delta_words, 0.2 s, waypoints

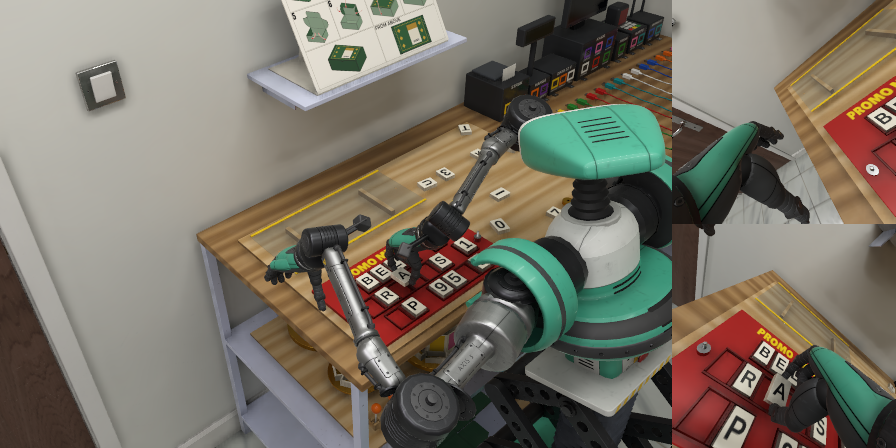R 100 994 1084, 0 100 0, -65 0 76, 24, tips 15 20 124, 15 73 125, 6 45 63, -11 43 56, -22 42 51. L -107 917 964, 0 100 -1, 64 -1 -77, 96, tips 15 12 123, 21 -106 124, 4 -106 125, -13 -107 122, -28 -104 102. Base. Camera 1898, -3 62 79, 100 5 0

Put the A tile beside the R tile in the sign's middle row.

R left 4 down 8 near 5 cw 2 close 15t501514497i501486497m500500500r500500500l501499501 L right 1 tipaway 0 B500500500
